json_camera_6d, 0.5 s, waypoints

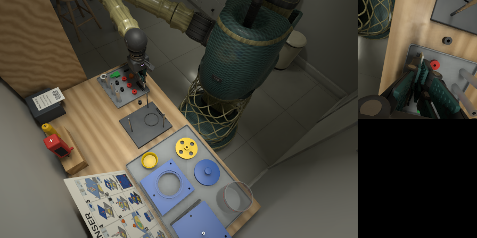R -185 -196 981, -9 46 88, -79 50 -35, 2. Camera 879, 9 -47 -88
{"arm": {"position": [-0.185, -0.196, 0.981], "rotation": [0.604, 0.728, -0.323, -0.792, 0.504, -0.346], "gripper": 0.002}}

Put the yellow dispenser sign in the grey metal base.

{"arm": {"position": [-0.107, -0.138, 0.874], "rotation": [0.605, 0.728, -0.322, -0.792, 0.505, -0.344], "gripper": 0.000}}
